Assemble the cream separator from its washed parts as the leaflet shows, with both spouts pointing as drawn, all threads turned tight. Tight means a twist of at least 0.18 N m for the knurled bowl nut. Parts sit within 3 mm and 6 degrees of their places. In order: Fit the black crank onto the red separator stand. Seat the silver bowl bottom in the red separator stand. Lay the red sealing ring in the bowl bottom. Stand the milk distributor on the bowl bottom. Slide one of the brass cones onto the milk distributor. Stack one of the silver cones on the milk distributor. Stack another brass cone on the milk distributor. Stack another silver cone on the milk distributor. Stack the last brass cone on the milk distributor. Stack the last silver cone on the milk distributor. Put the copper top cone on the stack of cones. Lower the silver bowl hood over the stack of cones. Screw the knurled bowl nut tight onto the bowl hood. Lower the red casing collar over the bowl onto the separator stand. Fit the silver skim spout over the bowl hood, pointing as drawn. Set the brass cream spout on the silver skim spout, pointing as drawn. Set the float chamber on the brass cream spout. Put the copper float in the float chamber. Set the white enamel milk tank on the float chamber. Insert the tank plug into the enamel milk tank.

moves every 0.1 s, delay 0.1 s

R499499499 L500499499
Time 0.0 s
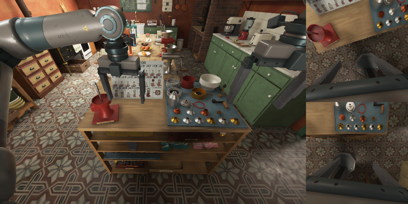C541 R579560318500600500599500485128e646507268 L473576342500600500599500485128e390522329 E509540

R499497499 L500497499
R499493499e499494502 L499493499e501495501
R500486499e500487502 L499486499e501488501
R500478498e500479502 L499478499e500479501
R499471498e500473502 L500471498e501473501
R499464498e498469502 L500464498e501469500
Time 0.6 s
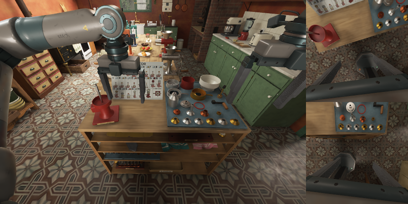C541 R579560318500600500599500485128e646506268 L473576342500600500599500485128e390521329 E509540

R499463499e498469502 L500463498e502468500
R500466499e498470502 L499466499e501470500
R500469499e499471502 L499470499e501472501
R500470499e500471502 L499471499e501472501
R500469499e499470502 L500469499e501471501
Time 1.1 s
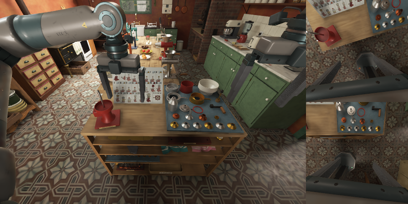C541 R579558318500600500599500485128e646505268 L473575342500600500599500485128e390520329 E509540

R499469499e499470502 L500468499e501471501
R499469498e499471502 L500469499e501471501
R499470498e499472502 L500470499e501472501
R499472498e500473502 L499472499e501473501
R500472499e500472502 L499472499e501473501
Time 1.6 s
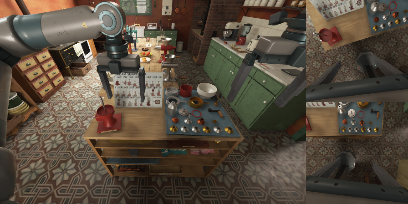C541 R579558318500600500599500485128e646506268 L473574342500600500599500485128e390521328 E509540

R500471499e500471502 L499471498e501472501
R500471499e500471502 L500471498e501472501
R499474499e500473502 L500474498e501474502
R499481498e500479502 L500481499e500480502
hold
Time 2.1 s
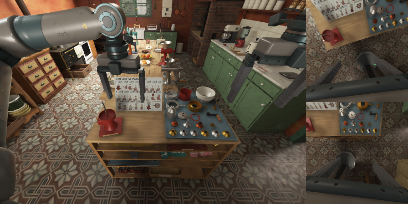C541 R579558318500600500599500485128e646507268 L473575342500600500599500485128e390521328 E509540

hold
L499497499
hold
hold
hold
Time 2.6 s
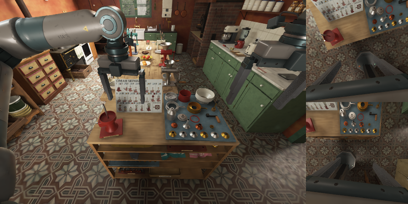C541 R579560318500600500599500484128e646507268 L473576342500600500599500485128e390522329 E509540

R499498499
B500500501
B503498507
B508494519
B515489532
B520486544
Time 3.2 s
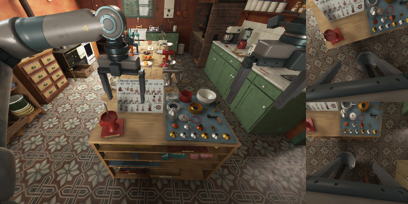C541 R579559318500600500599500485128e646507269 L473576342500600500599500485128e390522330 E509540

B525483555
B529481564
B532479571
B534478575
B535477578
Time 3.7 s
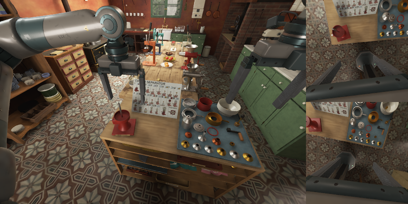C541 R579560318500600500599500484128e645507269 L473576342500600500599500485128e390522329 E509540

B535477579
B534478577
B532479572
B529480565
B525483557
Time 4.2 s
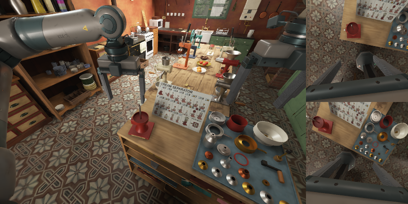C541 R578560318500600499599500485128e645507268 L473576342500600500599500485128e389522328 E509540

B520486546
B515490535
B509493522
B504497510
hold
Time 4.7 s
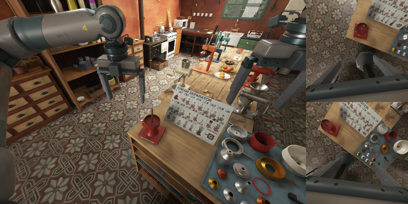C541 R578559317500600499599500485128e646507267 L473576341500600500599500485128e390522327 E509540

hold
hold
hold
hold
E492502
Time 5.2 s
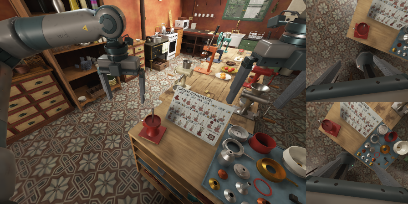C541 R579559318500600500599500485128e646507269 L473576342500600500599500485128e390522329 E509540

E469508
E435516
E403524
E383529
E381529
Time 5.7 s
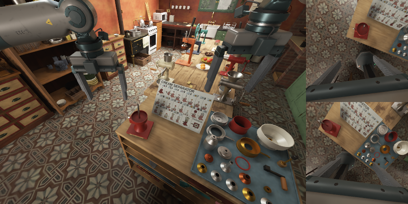C544 R558558332500600500600500505128e634506298 L450575334500600500600500506128e371521304 E497543

E397525
E430517
hold
hold
hold
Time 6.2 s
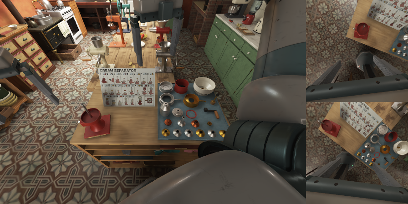C551 R503556349500600500586500551128e586503354 L406572299500600500586500552128e351518236 E469550

hold
hold
hold
R510508501500501500460
R520518503500503500460
R534532506500505500460
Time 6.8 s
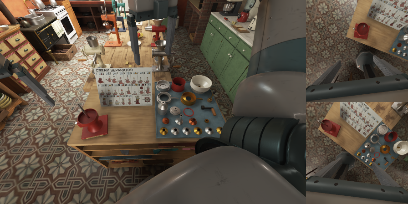C551 R502557349500600500585500553104e585503355 L405572298500600500585500553128e351518233 E468550

R545542509500506500460
R552549511500507500460e551540491
R555552512500507500481
R555552512500507500500
R555552511500507500500
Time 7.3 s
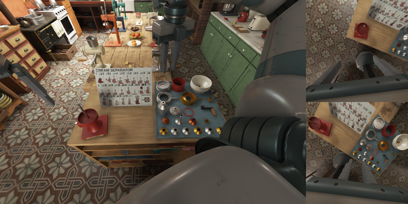C551 R519574353500600499589500545036e601517353 L405572298500600500585500553128e351518233 E468550

R554552511500507500500
R554552511501507499500
R554552511501508499500
R555553511501508499500
R555552511500508500500
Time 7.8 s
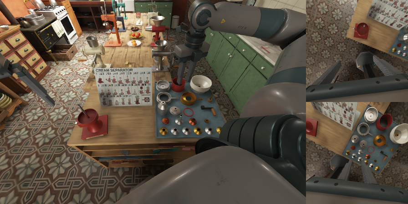C551 R540594358500600499593500537036e621535344 L405572298500600500585500553128e351518233 E468550

R555552511500507500500
R555552511501507499500
R554552511501507499500
R554552511501508499500
R555552511501508499500e523522462
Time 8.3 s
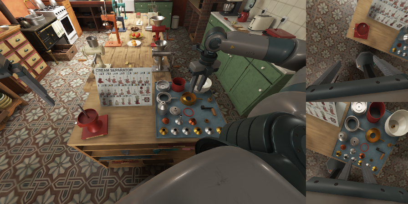C551 R562617364500600499597501526036e638551326 L405572298500600500585500553128e351518233 E468550

R555552512501508499500e521521464
R555553511501507500500
R554553511501507500500
R554553511501507500500
R554552512501507499500
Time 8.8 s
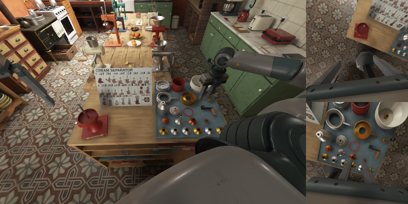C551 R581636369500600499598501517036e644557314 L405572298500600500585500553128e350518234 E468550

R555552512500507499500
R555552511500508499500
R555552512501508500500e501494499
R555552511501508500500e499491504
R554551511501507499500e495486514
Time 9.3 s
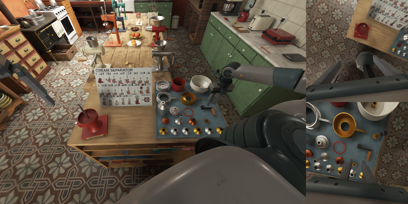C551 R602657374500600499600501507036e647558309 L405572298500600500585500553128e350518234 E468550

R545549509501506499500e490488523
R534545507501504499500
R521536505
R511525502
R505515500501501500500
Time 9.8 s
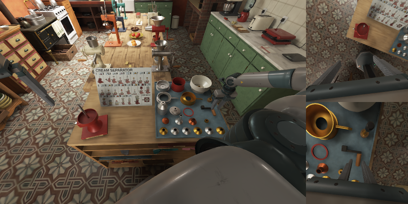C551 R617675377500600499600500501036e644554316 L405572298500600500585500553128e350518233 E468550

R502507499
R501503498
hold
hold
hold
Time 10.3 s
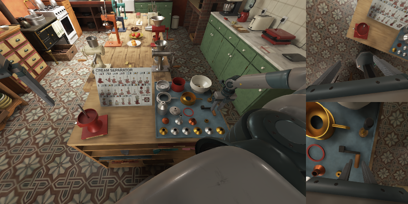C551 R618678378500600500600500500036e643554318 L405572298500600500585500553128e350518233 E468550

hold
hold
R499498498
R499497497
hold
R499497498
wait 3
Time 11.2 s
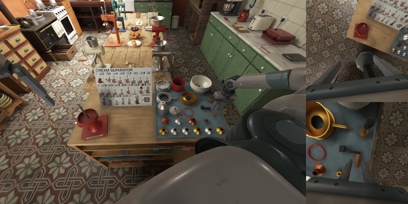C551 R617677377500600500600500500036e643554318 L405572298500600500585500553128e350518233 E468550

R500508499
R501517500
R501522500
R500520500
R500514499
R500508499500500500464
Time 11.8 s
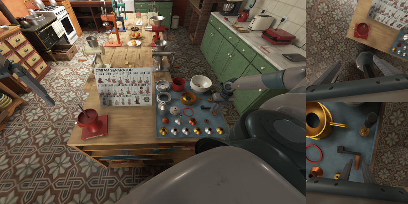C551 R618684378500600500600500500036e640555323 L405572298500600500585500553128e350518233 E468550

R500504498
hold
hold
hold
hold
hold
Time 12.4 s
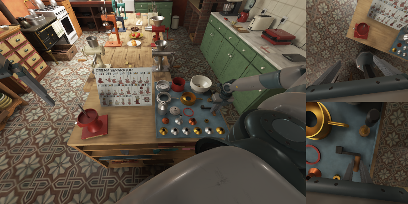C551 R618685378500600500600500500021e639555324 L405572298500600500585500553128e351518234 E468550

hold
L501500499500499500460
L503503503501494498460
R500499498 L507507507501487496460
R500489498 L511512513501478494460
R497476498500501500500e508494489 L515516518501471492463
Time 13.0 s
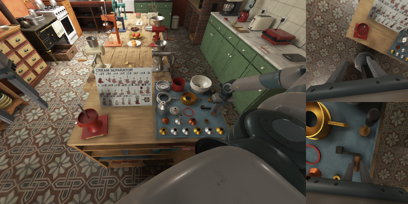C551 R618685378500600500600500500021e639555323 L406574300503600501578497562048e351519235 E468550

R485465498500507501500e510493485 L518519521500466491500
R470460496499515503500e509493487 L519521521500464490500
R452462495497523506500e504496495 L518521522499463489500
R438466494496529508500 L518521523499463488500
R430470494495533509500 L519521524498463488500
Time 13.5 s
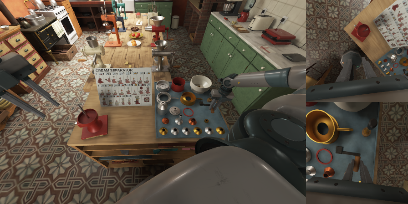C551 R608673377496600499599503484021e642553319 L412581308514599503546491588039e351522238 E468550

R426472493494535509500 L519521524497463488500e503511513
R425473493493536509500 L520521523495464488500
R425473492492537508500 L519520522494464488500
R425473492491537508500 L519520522493464487500
R425472492490536508500 L519520523493464487500
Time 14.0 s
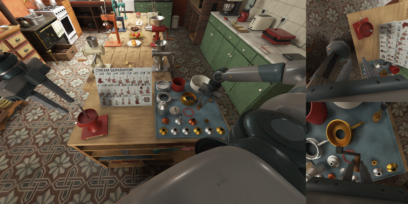C551 R577662374483598495577510437021e639553323 L421590319528596508493494600039e352528244 E468550

R425473493489536508500 L519521523492465487500
R425472493488535508500 L519520523491465487500e504514514
R425473493487535507500 L519520523490465486500e505514515
R425472493486535507500 L519519523489465486500e505515515
R425472492485535507500 L519520523488466485500e505517515
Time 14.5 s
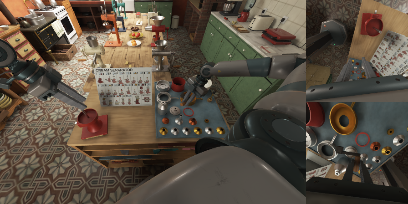C551 R552653372472595491543504410021e634554330 L427597327539592511452509587039e353532248 E468550

R425472492485535507500 L519520523488467485500
R425473492484534506500 L519520523487467485500
R424474492483534506500e467500533 L519520523486468485500
R424474493482533505500e464498534 L519519523485468485500
R424475492481533505500e461498534 L519519523484469485500
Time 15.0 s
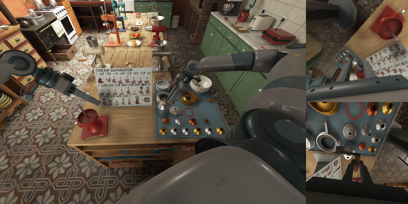C551 R520643370458590487495483402021e622554344 L436607338551584515423538551039e356540255 E468550

R424476492480532505500e458497534 L519519523483469484500
R424478492479532505500e457500532 L519520523482470484500
R424479492479532504500e453500532 L519519523481470484500
R424480493478531504500e453500530 L518518522481471484500
R423481492477530504500 L516517520483475485500
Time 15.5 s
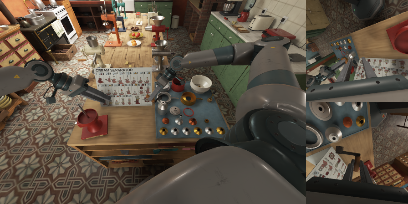C551 R494635367448584483461459418021e609553354 L442613346561577518421560511039e359546260 E468550

R423482492476530504500 L513514517485479487500
R422483492476529503500 L510510512489485491500
R424484492476528503500 L507506507492489494500
R431485493477525502500 L504503503
R441487493480521502500 L502501501498496498500
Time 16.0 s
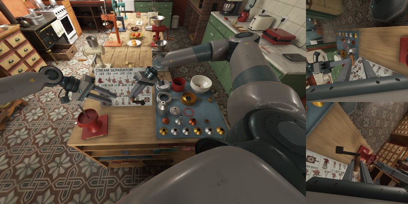C551 R465629365437575480438436454021e590554364 L447618352567572520431570482039e362552264 E468550

R457490495485516502500e464500511
R471494496490511501500
R484496498
R491497498497503501500
hold
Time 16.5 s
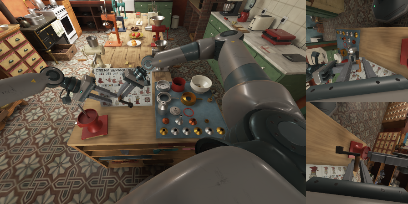C551 R450627364433571479433429478021e577554368 L447619353567571521432570479039e362553265 E468550

R498498498499501500500
hold
hold
hold
hold
hold
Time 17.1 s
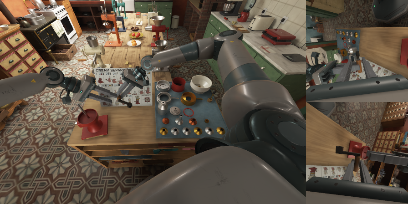C551 R450627364432571479432429480021e576554368 L447619353567571521432570479039e362553265 E468550

hold
R501499498 L500498497
hold
L500498497
hold
R500499498
L500499498
hold
L501500498
L508507501
L516516505500501501500
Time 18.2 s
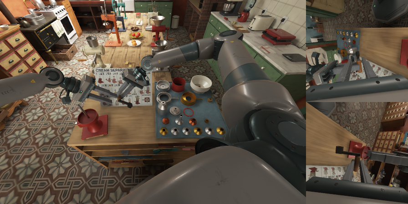C551 R450627364432571479432429480021e576554368 L448619352567571521432570479039e362553265 E468550

L527528508
L535536510
L539541510
L540541511500500500500
L534535508
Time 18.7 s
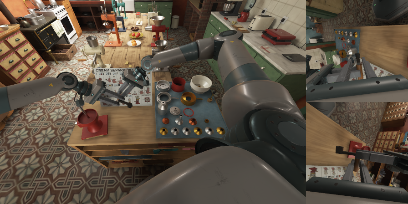C551 R450627364432571479432429480021e576554368 L457629356567572520431570480039e368558272 E468550

L526526506
L516517503
L509509501
hold
hold
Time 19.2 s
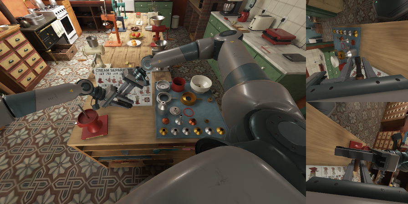C551 R450627364432571479432429480021e576554368 L467640358567572520431570479039e376565278 E468550

hold
L500499498500500500460
hold
hold
hold
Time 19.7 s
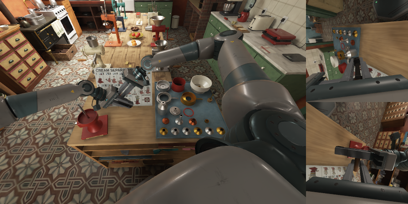C551 R450627364432571479433429480021e577554368 L467640358567571520432570479022e376565278 E468550

hold
hold
R499500497500500500515
hold
hold
hold
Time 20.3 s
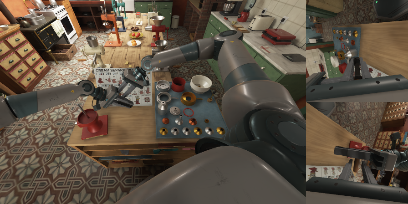C551 R450627364432571479432429480036e576554368 L467640358567572520432570479021e376565278 E468550

R503496499
R510488501
R521479505
R533469510
R543464515 L499494498
R550462519 L497485496499499501500
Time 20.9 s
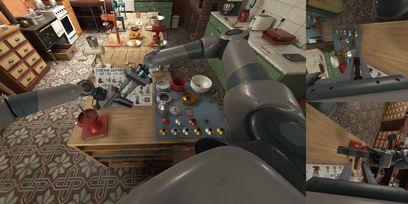C551 R455622365432571479432429480036e582552367 L467640358567571520432570479021e376565278 E468550

R553465520 L489480491496496502500
R553467521 L477484482492492503500e487469492
R547471519 L465491473488488505500e482466486
R537477514 L457499466485486506500e480467482
R525484509e513498492 L452503463484484507500e480467480
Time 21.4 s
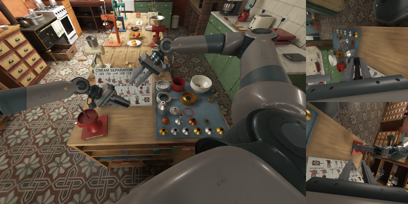C551 R474609374432570479433429480036e599549359 L462635355564574519431566470021e372556276 E468550

Re505496495 L451506462483483507500e483467481
L450507462483482508500e484468480
L449507463484481508500e485468479
L449506465485481508500e487470480
L448506468485480508500
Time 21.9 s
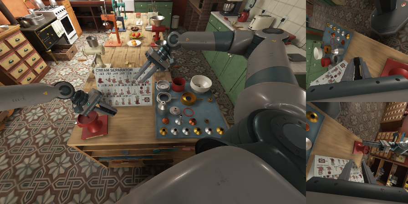C551 R480605376432570479433429480036e604548357 L444638341553584516436551442021e364543267 E468550

L448506472486480509500
L447507476486479509500
L446507481487479509500e493488487
L445507485488479509500e489501484
L443506489489479509500e489507485
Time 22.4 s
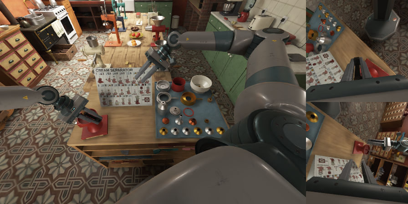C551 R480606377432570479433429480036e604548357 L421641331538592511453530417021e360533259 E468550

L443506493489479510500e492506489
L442506497490478510500e494509493
L441505502491478510500e497506497
L441506506491477510500e499509501
L440506509492477511500e500513503
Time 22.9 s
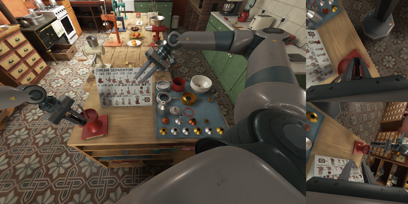C551 R481605377432570479433429480036e604548357 L400644329524597507477513404021e357535255 E468550

L440506511493477511500
L439506512493477511500
L440506513494478511500
L441507513495478511500e508513515
L447516511496480511500e507524514
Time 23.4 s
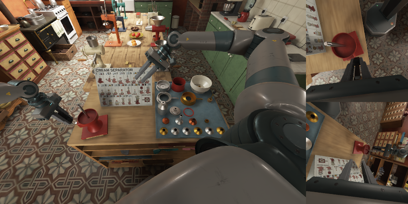C551 R481605377432571479432429480036e604548357 L376646334510599502506501400021e358539258 E468550

L458532508497484509500e508533515
L471545505499489506500e509537517
L484550502e510536516
L493545500e509533514
L498533499e507526510
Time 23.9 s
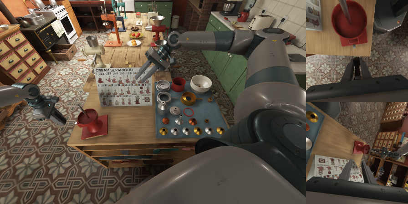C551 R481605377432571479432429480036e604548357 L363658337501600499524499403021e360549262 E468550

L499520499e505519507
L500511498500500501500
hold
hold
L500500499
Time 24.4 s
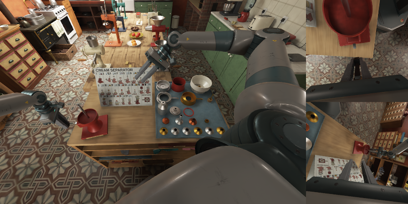C551 R481605376432570479432429480036e604548357 L363667337500600500524500403021e362555264 E468550

hold
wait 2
L501498499
L504498499
L506498500
L507498500
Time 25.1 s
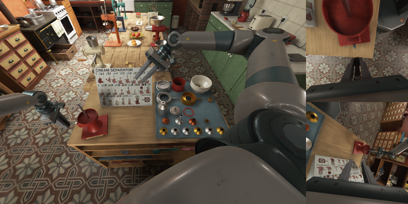C551 R481605376432570479432429480036e604548357 L363668337500600500524500403021e362555264 E468550

L507499500
L507499500
L508499501
L508498501
L508498501
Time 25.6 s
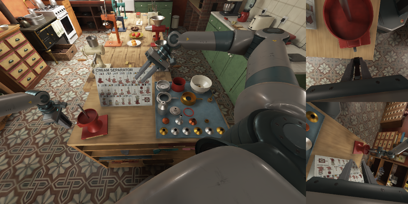C551 R481605376432570479432429480036e604548357 L366668338500600500524500403021e363555266 E468550

L507498500
L508498500
L508499500
L508499500
L507499500
